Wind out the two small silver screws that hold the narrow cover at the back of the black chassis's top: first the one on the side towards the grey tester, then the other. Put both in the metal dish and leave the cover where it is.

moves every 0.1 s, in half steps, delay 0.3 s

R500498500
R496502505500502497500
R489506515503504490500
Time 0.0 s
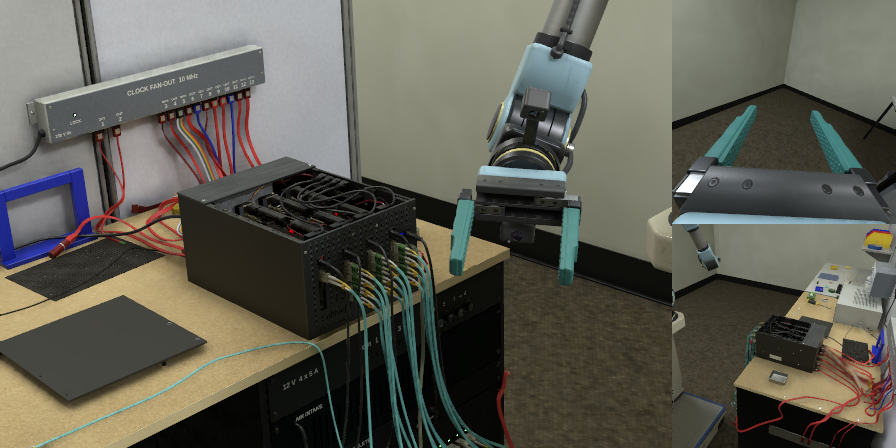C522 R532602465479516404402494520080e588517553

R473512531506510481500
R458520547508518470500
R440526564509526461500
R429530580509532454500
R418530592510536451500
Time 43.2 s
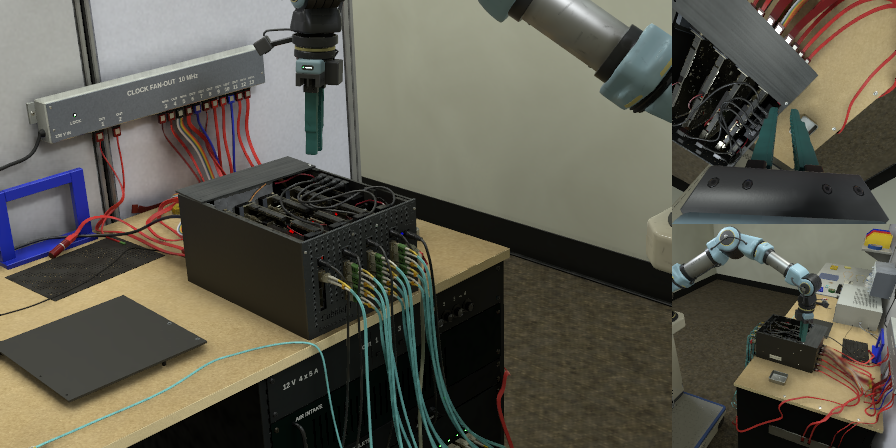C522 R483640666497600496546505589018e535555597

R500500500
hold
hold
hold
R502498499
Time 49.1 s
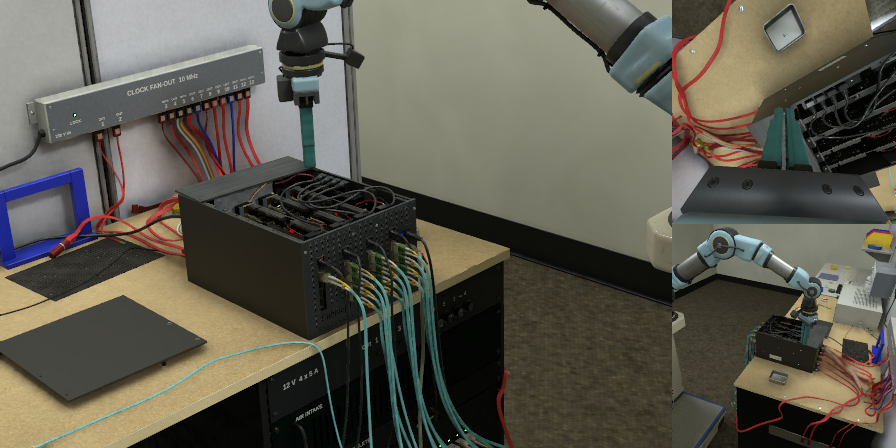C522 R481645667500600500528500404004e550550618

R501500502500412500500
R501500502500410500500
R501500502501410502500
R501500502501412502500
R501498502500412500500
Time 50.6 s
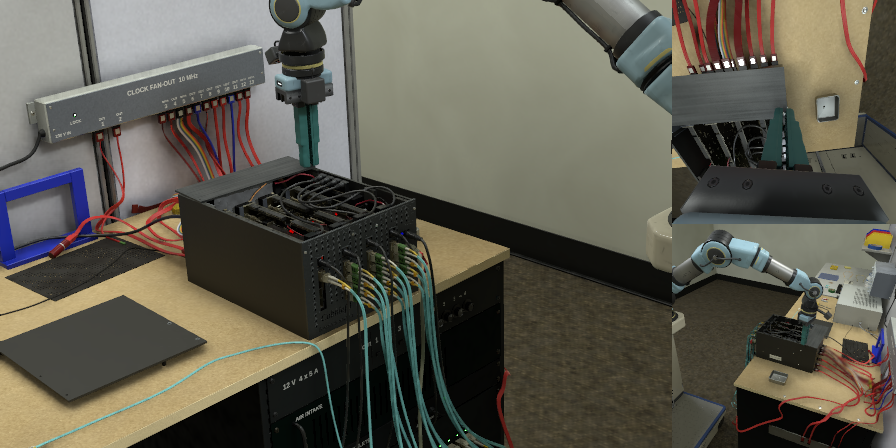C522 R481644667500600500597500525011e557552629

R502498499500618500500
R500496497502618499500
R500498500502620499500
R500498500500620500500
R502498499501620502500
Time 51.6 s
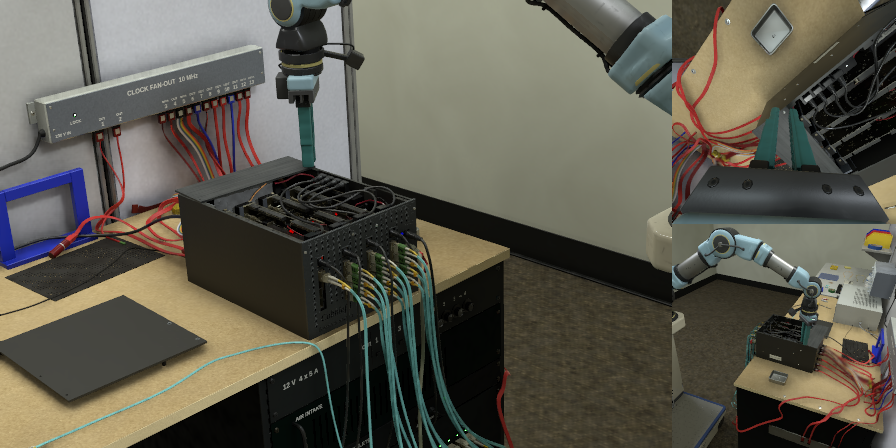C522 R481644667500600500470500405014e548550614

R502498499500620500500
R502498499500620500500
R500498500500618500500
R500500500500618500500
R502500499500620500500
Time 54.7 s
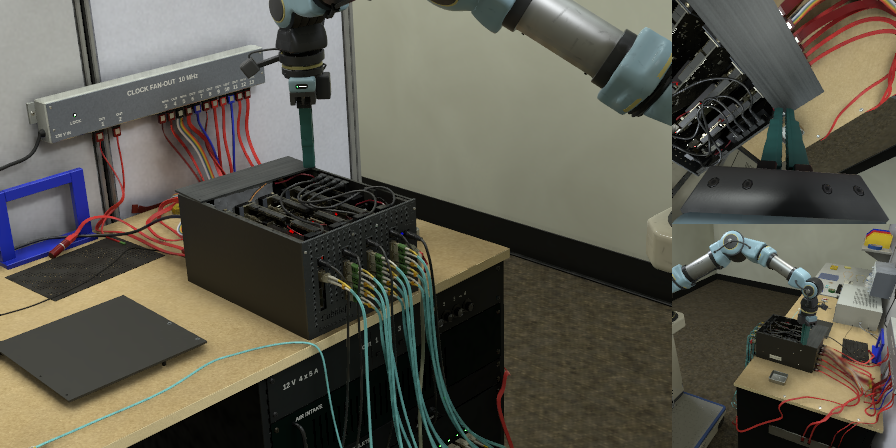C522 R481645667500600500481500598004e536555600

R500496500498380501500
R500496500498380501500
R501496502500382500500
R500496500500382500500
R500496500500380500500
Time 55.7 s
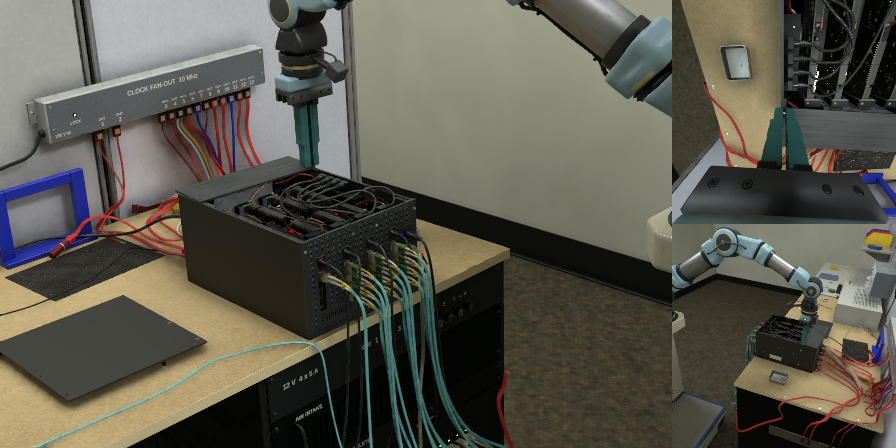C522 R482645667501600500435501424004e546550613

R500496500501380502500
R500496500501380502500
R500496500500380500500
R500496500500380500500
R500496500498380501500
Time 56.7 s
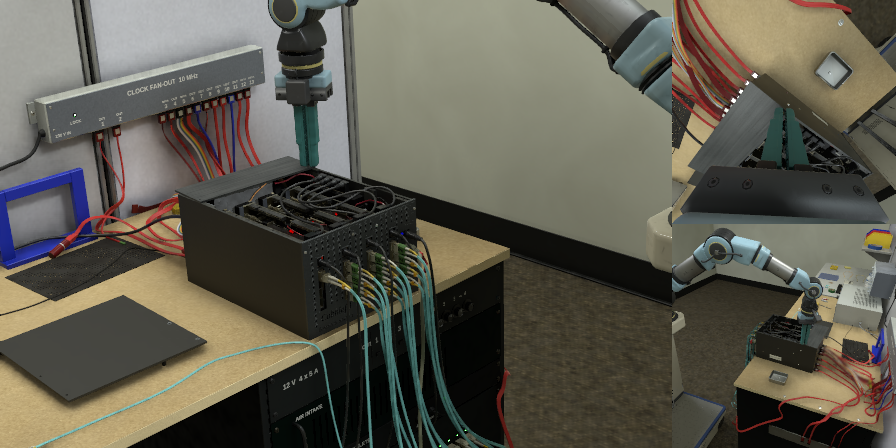C522 R481645667500600500600500491004e555551626

R502500499500620500500
R502500499500620500500
R502498499500620500500
R502498499500618500500
R502498499500620500500
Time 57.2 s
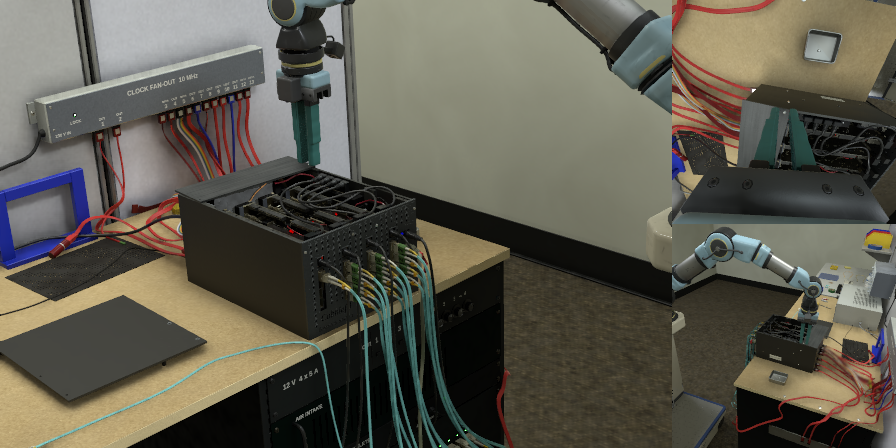C522 R481644667500600500555500417014e551549619

R500498500500620500500
R500498500500618500500
R502498499500618500500
R502498499500620500500
R502498499500620500500
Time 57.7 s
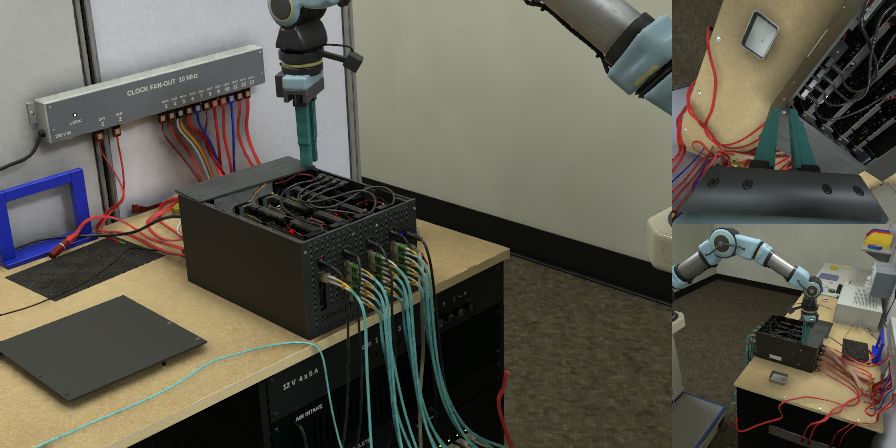C522 R481644667500600500449500414014e546550613

R500498500501620502500
R500498500501618502500
R502500499500618500500
R503500500500620500500
R502498499500620500500
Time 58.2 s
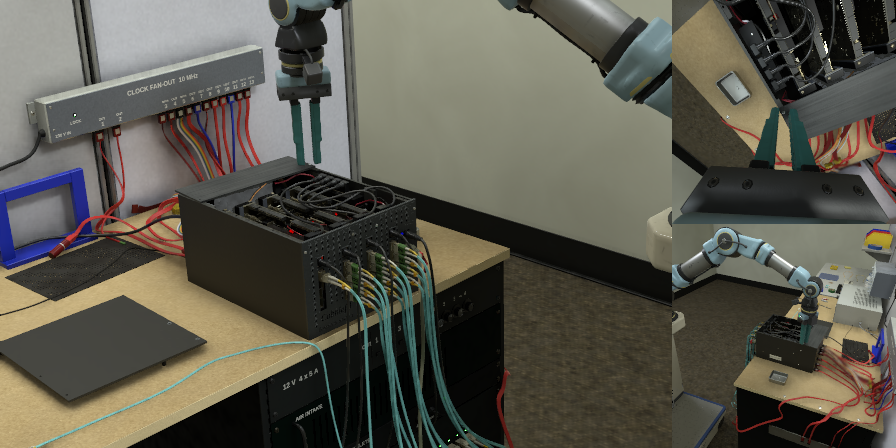C522 R481644667500600500400500508014e541552606

R502498499500620500500
R500500500500618500500
R500502500500618500500
R502502499500592500500
R502500499500546500500
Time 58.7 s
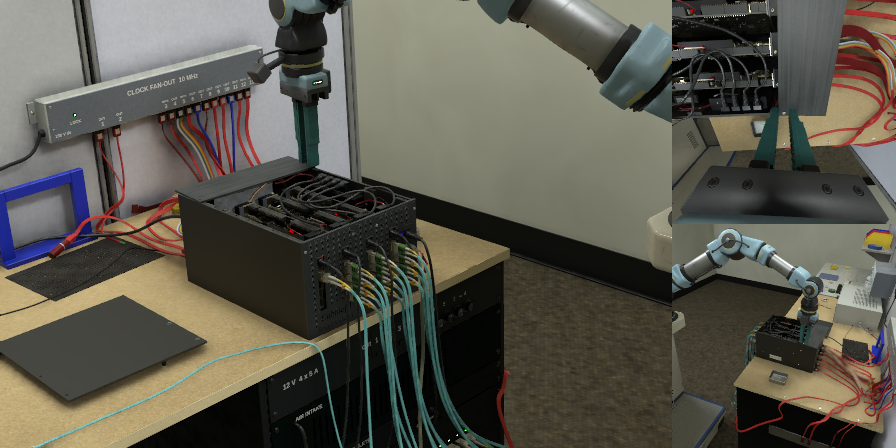C522 R481644667500600500475500597014e536556600

hold
hold
hold
hold
hold
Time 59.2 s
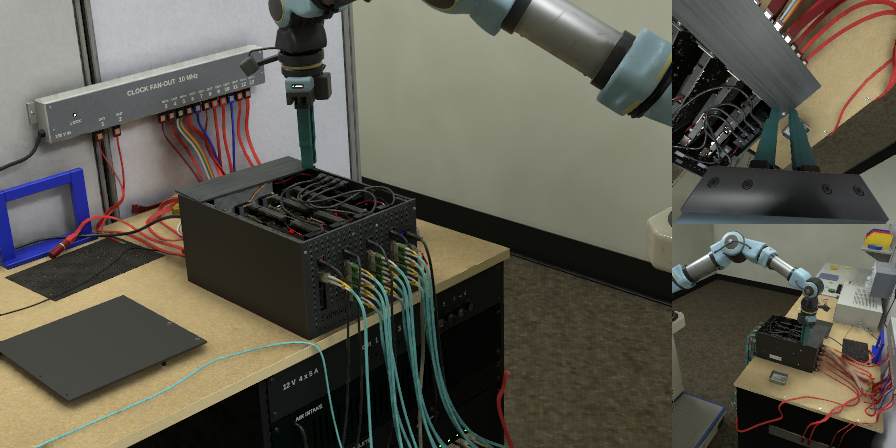C522 R481645667500600500517500599014e534558598

R503498500
hold
hold
R502498499
hold
R502498499500500500486
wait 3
R502498499501492502500
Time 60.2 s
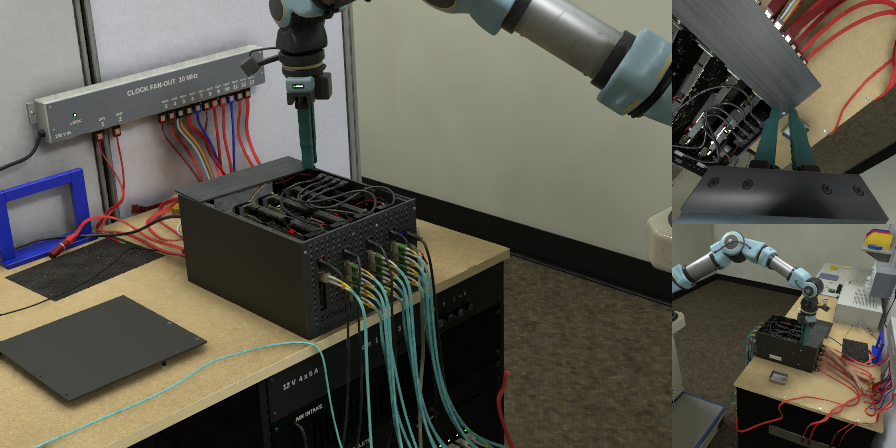C522 R482645667500600500517500599005e534557598

R502498499500450500500
R502498499500406500500
R502498499500384500500
R502498499500380500500e516488518
R502498499499380498500
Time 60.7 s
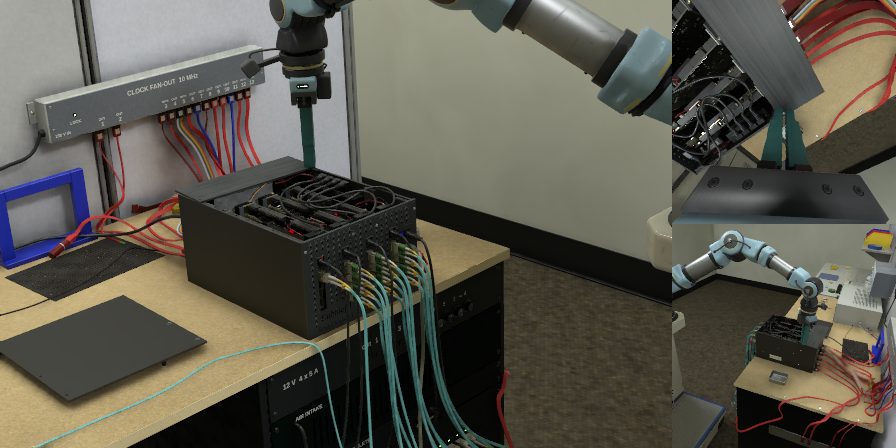C522 R482645667500600500481500598004e536556599

R502496499499382498500
R502496499500382500500
R502496499500380500500
R502496499499380498500
R502496499499380498500
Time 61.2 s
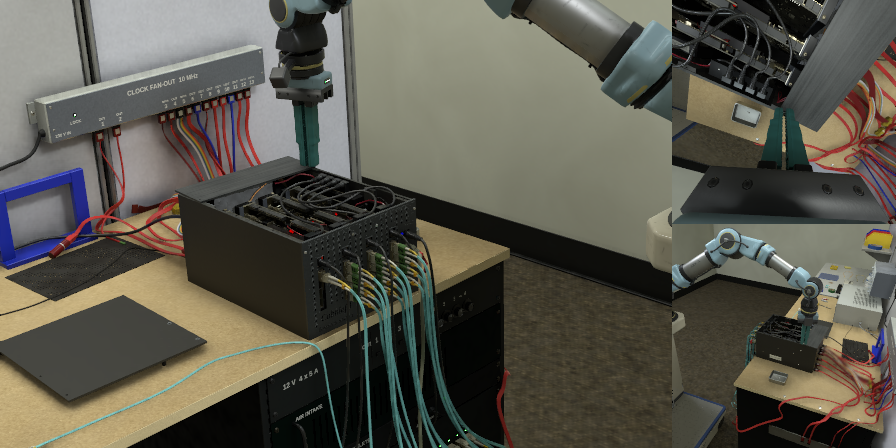C522 R482645667500600501403500526004e540552605

R503496498499380498500
R503496498500380500500
R503496498497380500500
R503496498499382498500
R503496498499382498500
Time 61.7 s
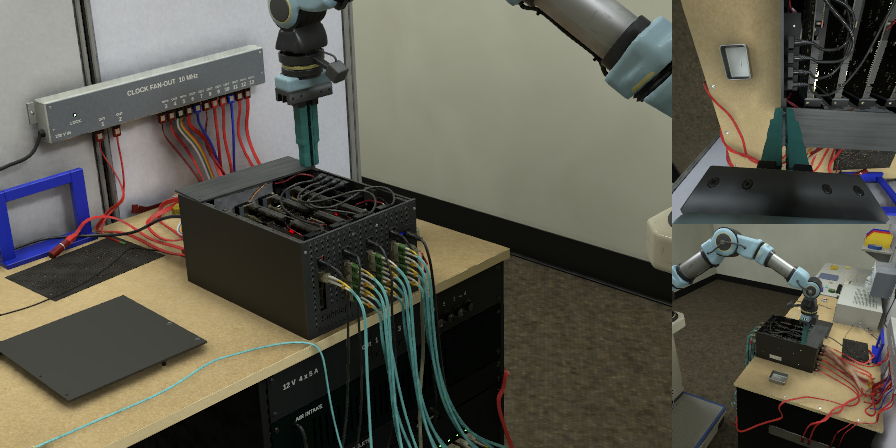C522 R481645667500600501435501424004e546550612

R503496498500380500500
R504498499500380500500
R503498500499380498500
R503498500499380498500
R503498500500382500500
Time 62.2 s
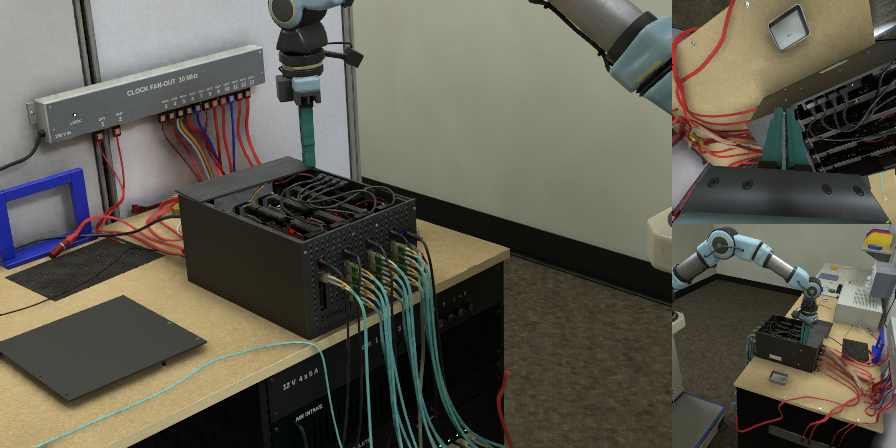C522 R481644667499600501540501408004e551549619

R503498500500382500500
R503498500500380500500
R503498500500380500500
R503496500500396500510
R503496500500480500500
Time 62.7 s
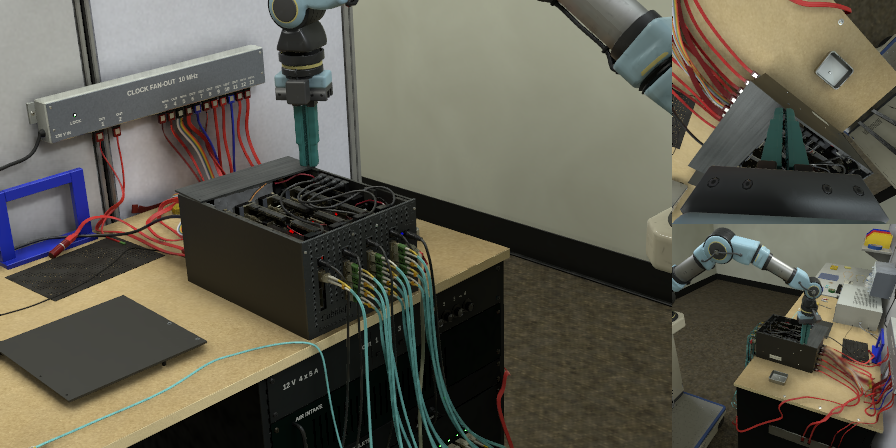C522 R481644667500600500600500496004e556551626

R502494499500570500500
R499496498500612500500
R500496500500620500500
R502498499500618500500
R500498497500618500500
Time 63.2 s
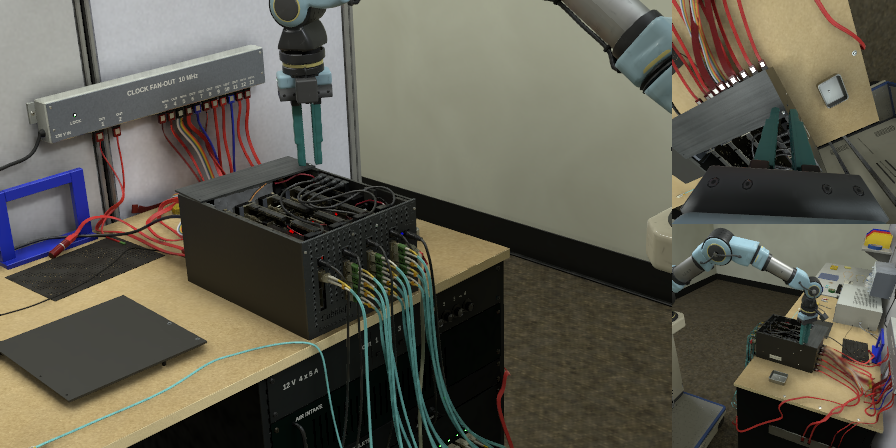C522 R482644667500600500598500480014e556550626

R502498499500620500500
R500498500500620500500
R500498500500620500500
R502500499502620499500
R502498499502618499500
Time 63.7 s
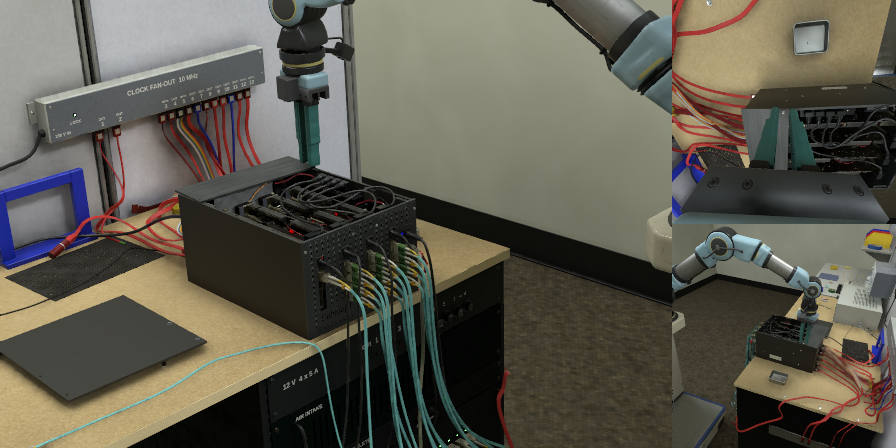C522 R482644667500600500535500407014e551549619

R502498499500618500500
R502498499500620500500
R502498499500620500500
R500498500501618502500
R501498502501618502500
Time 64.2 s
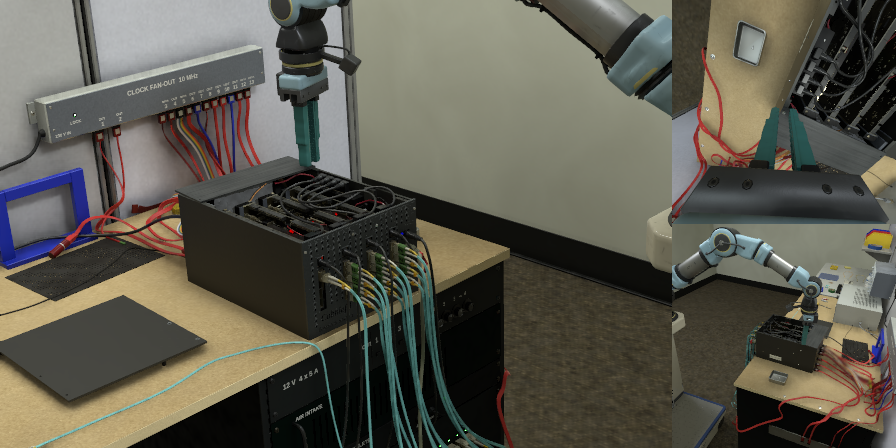C522 R482644667500600500431500427014e546550612

R502498499500620500500
R502498499500620500500
R500500500500620500500
R502500499500620500500
R502500499500618500500
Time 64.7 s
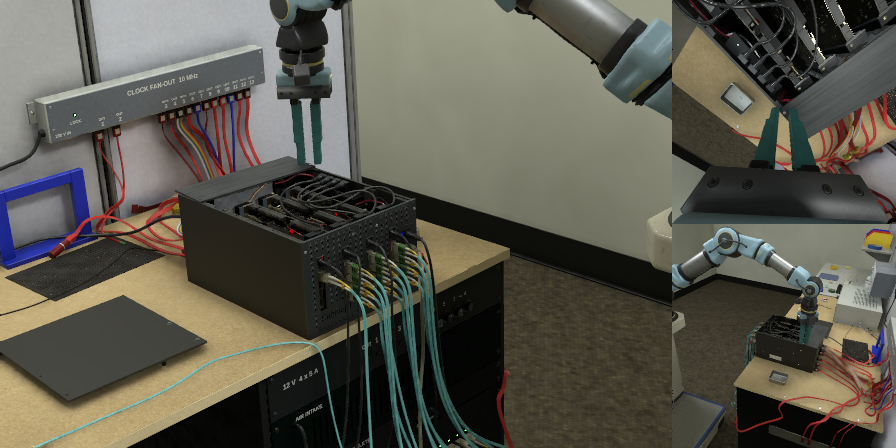C522 R482644667500600500409500541014e541552605

R500502500500610500500
R500502500501570502500
hold
R503498500500504500500
hold
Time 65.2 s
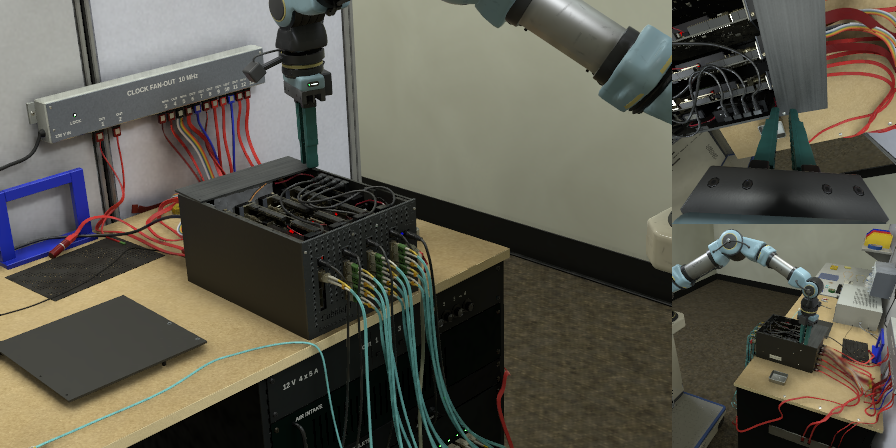C522 R481645667500600500472500596014e536556600

hold
R502498499500500500486
hold
hold
R502498499
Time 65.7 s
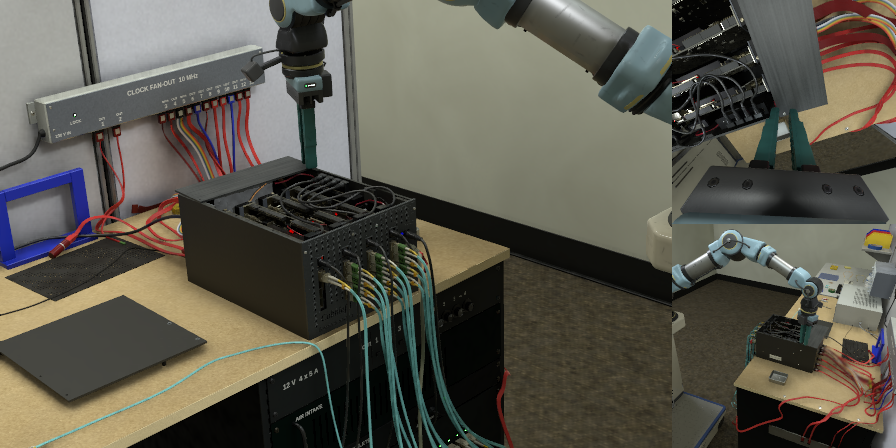C522 R482645667500600500473500596010e536556600

R502498499500490500500
R502498499500450500500
R502498499500406500500
R502498499500384500500
R502498499500380500500
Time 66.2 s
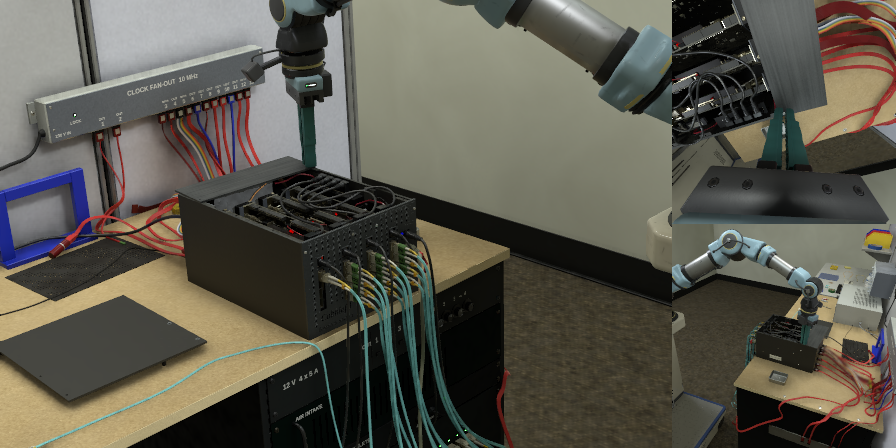C522 R482645667500600500458500591004e537555600

R502498499499380498500
R502496499499382498500
R502496499500382500500
R502496499500380500500
R502496499499380498500
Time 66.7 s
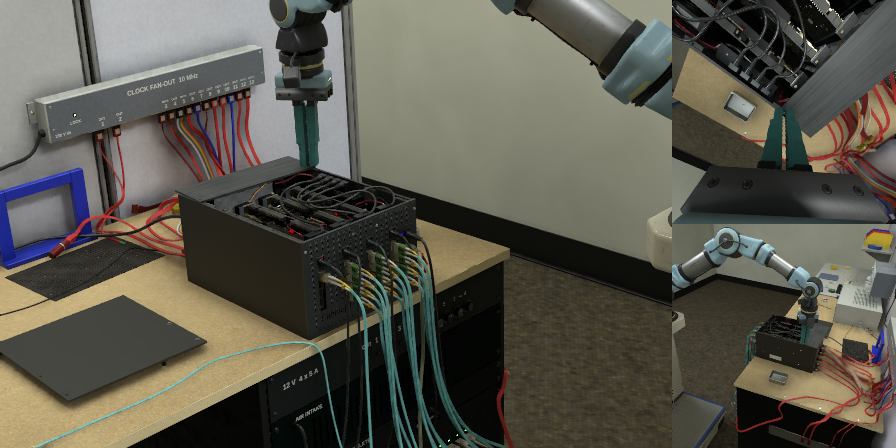C522 R481644667500600500400500504004e542552607

R502496499499380498500
R502498499498380501500
R502498499498380501500
R502498499500382500500
R502498499500382500500
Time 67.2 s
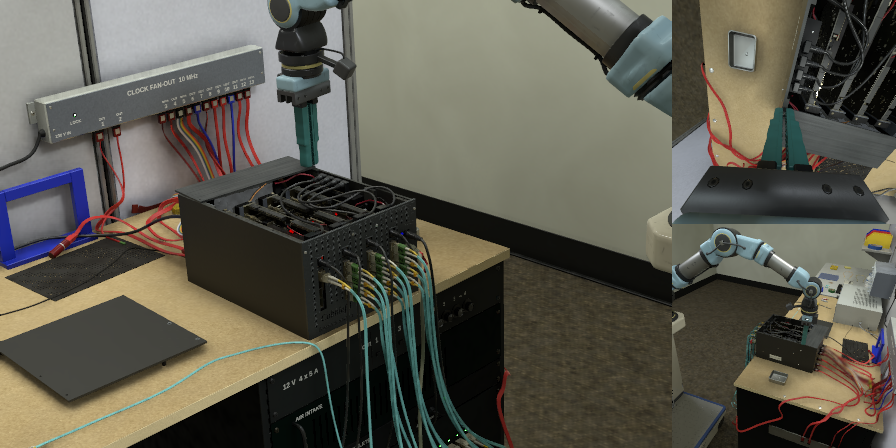C522 R481644667500600500454500411004e547550614

R502498499500380500500
R502498499500380500500
R502498499500380500500
R502498499500380500500
R502498499500382500500
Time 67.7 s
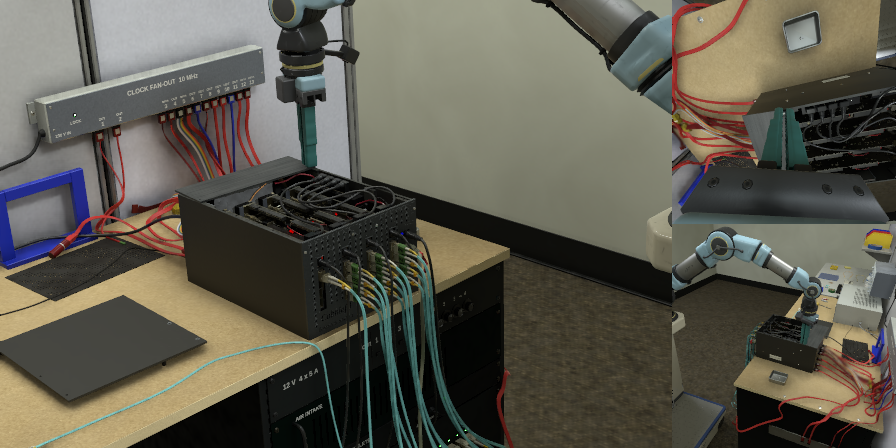C522 R481644667500600500568500427004e552549621

R502498499500382500500
R502498499499380498500
R502496499499396498510
R502496499500480500500
R502496499501570502500
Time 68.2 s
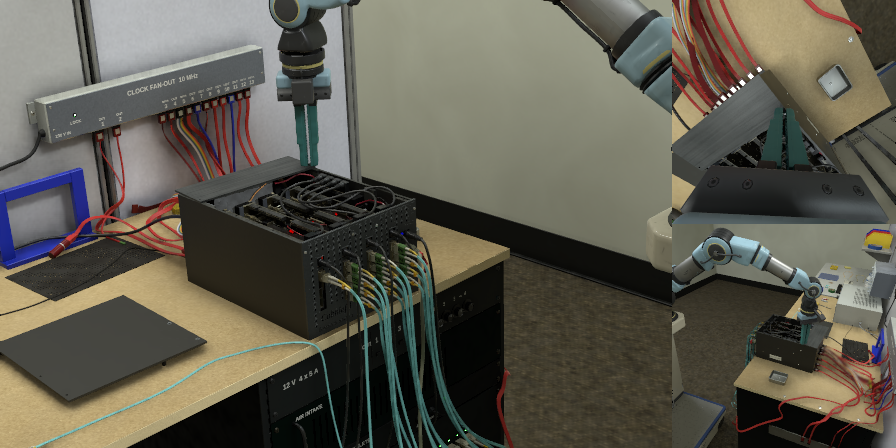C522 R481644667500600500598500518004e557551628

R502496499501612502500
R500496500498618501500
R500496500498618501500
R502498499500620500500
R502498499500620500500
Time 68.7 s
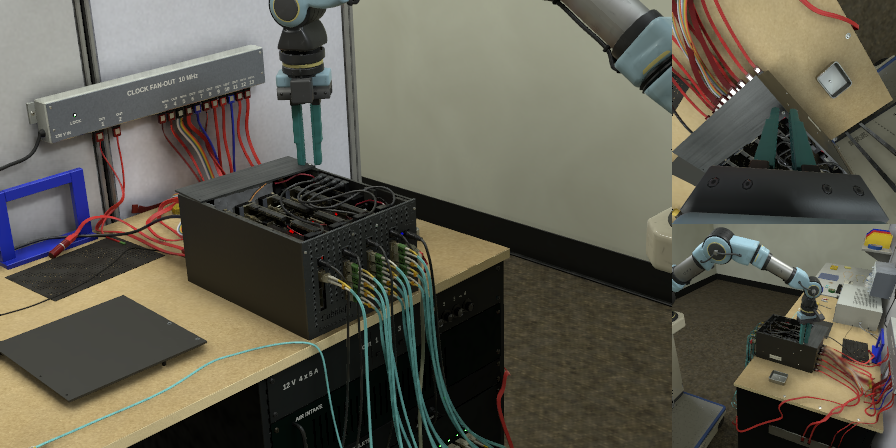C522 R481644667500600500591500459014e555550625

R502498499500620500500
R501498502500620500500
R500498500500618500500
R502498499500618500500
R502498499500620500500
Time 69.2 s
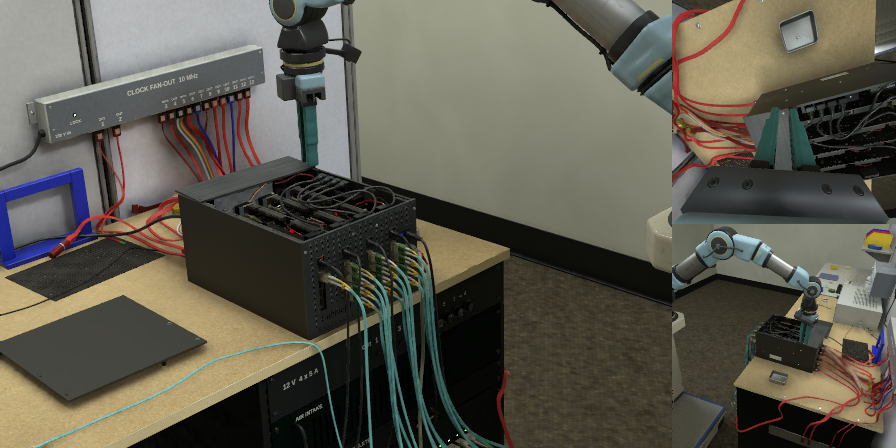C522 R482644667500600500514500401014e550549617

R502498499500620500500
R502500499500620500500
R502500499500620500500
R500498500500618500500
R500496500500618500500
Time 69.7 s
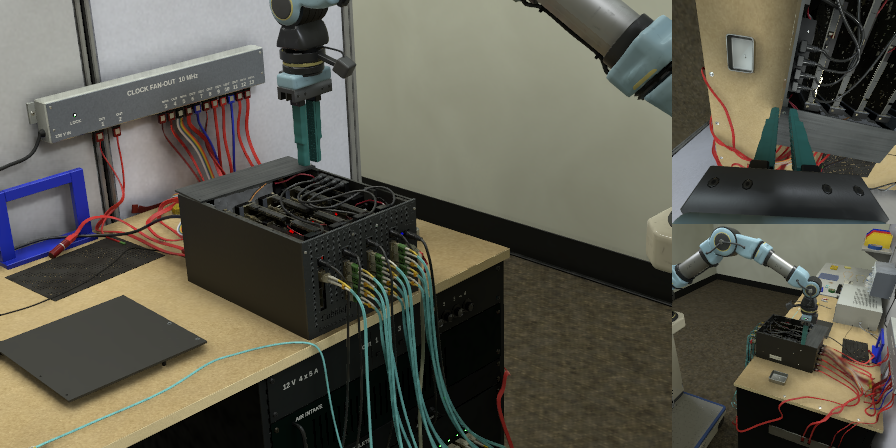C522 R482644667500600500417500445014e545550610

R502498499500620500500
R502500499500620500500
R502498499500618500500
R500498500500618500500
R500500500500620500500
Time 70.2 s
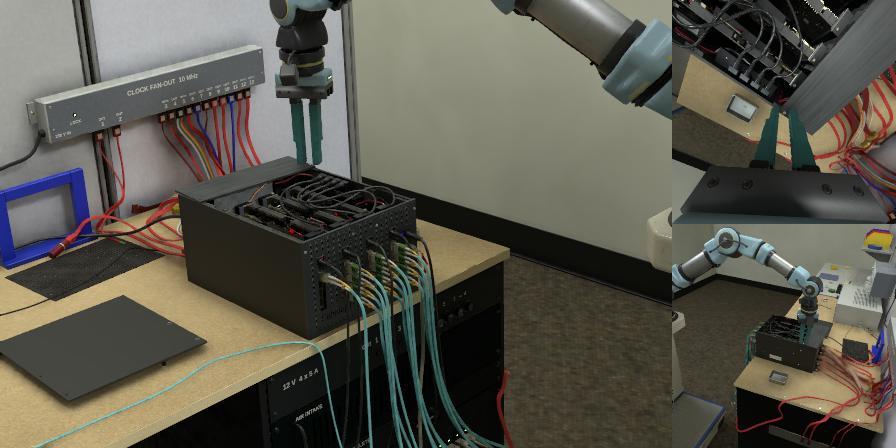C522 R482644667500600500414500551014e540553604

R502502499500620500500
R503500500501610502500
R503502500501570502500
R500500500500526500500
R500498500
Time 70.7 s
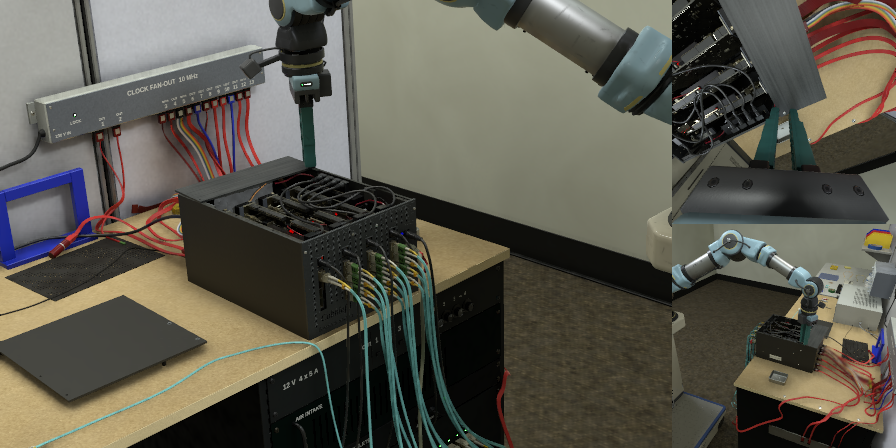C522 R482644667500600500512500599014e535557598

hold
R502498499500498500486
hold
hold
R502498499
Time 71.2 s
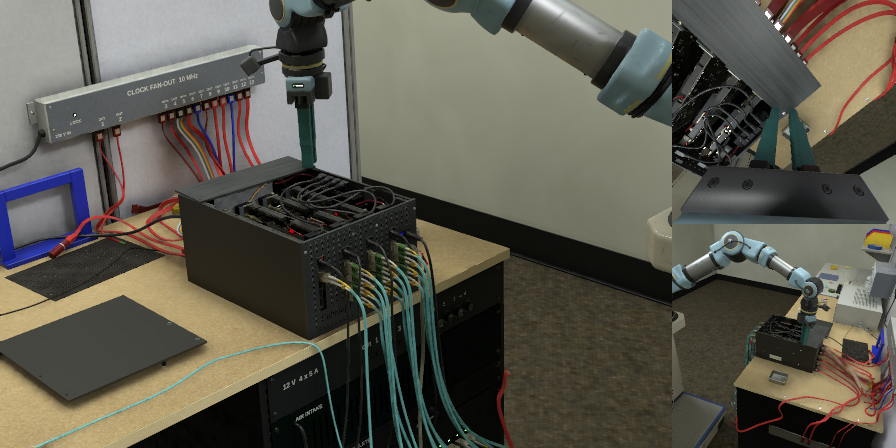C522 R482644667500600500517500599013e534557598

R502498499500492500500
R502498499500452500500
R502498499500406500500e511490512
R502498499500384500500
R502498499500380500500
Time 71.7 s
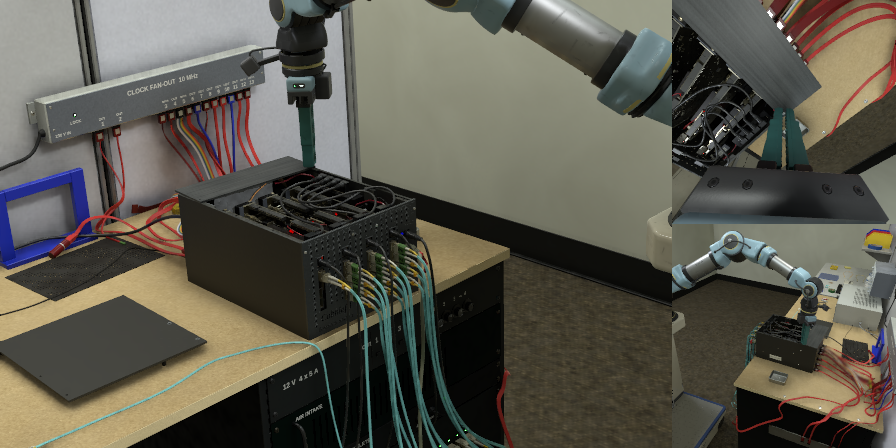C522 R482645667500600500501500600004e535557599

R502496499499382498500
R502496499499382498500
R502496499500380500500
R502496499498380501500
R502496499497380500500
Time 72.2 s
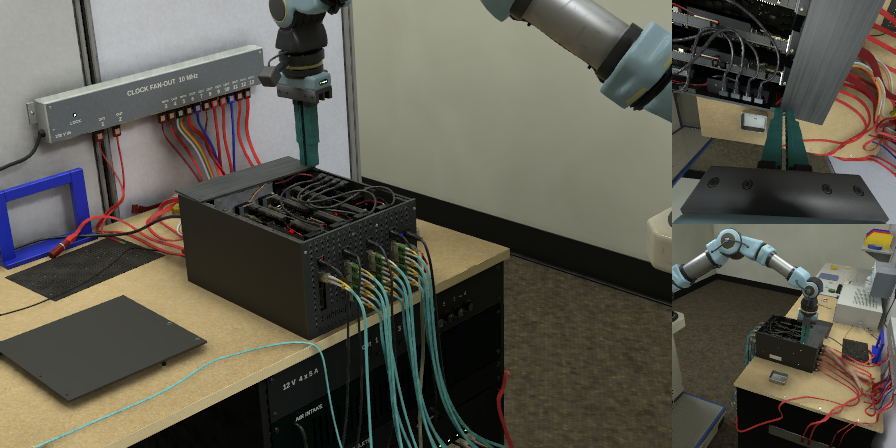C522 R482644667501600500412500547004e539553604

R502496499499380498500
R502496499500380500500
R502496499500382500500
R502496499500382500500
R502496499500380500500
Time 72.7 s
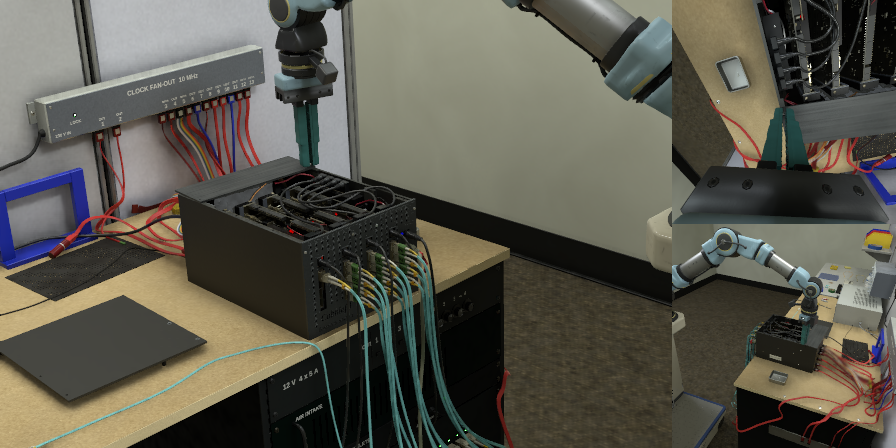C522 R481644667500600500420500440004e545550611

R502496499500380500500
R502496499499380498500
R502496499499380498500
R502496499500382500500
R502496499498382501500
